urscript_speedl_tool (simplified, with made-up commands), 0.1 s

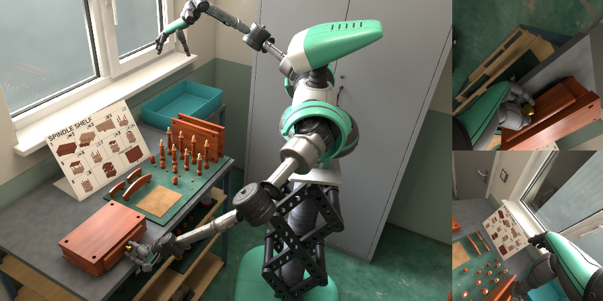R -188 541 1450, 0 100 0, -99 0 14, 96, tips 15 -12 123, 21 106 124, 4 106 125, -13 107 122, -28 104 102. L -306 1063 914, -86 7 51, -6 -100 4, 5, tips 3 -33 124, 27 -62 126, 6 -44 70, -10 -41 62, -21 -41 55. Base. Camera 1112, 2 57 82, 100 -3 0

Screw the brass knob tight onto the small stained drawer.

right: speedl(in_tool([0.000, 0.000, 0.000, 0.00, 0.00, 0.00]), a=5)
right: rq_move(0)
right: set_thumb([0.000, 0.000, 0.000])
right: set_index([0.000, 0.000, 0.000])
right: set_middle([0.000, 0.000, 0.000])
right: set_ring([0.000, 0.000, 0.000])
right: set_little([0.000, 0.000, 0.000])
left: speedl(in_tool([0.000, 0.000, 0.000, 0.00, 0.00, 0.00]), a=5)
left: rq_move(220)
left: set_thumb([0.033, 0.002, 0.002])
left: set_index([-0.029, -0.001, 0.002])
left: set_middle([0.000, 0.000, 0.000])
left: set_ring([0.000, 0.000, 0.000])
left: set_little([0.000, 0.000, 0.000])
set_base([0.000, 0.000, 0.00])
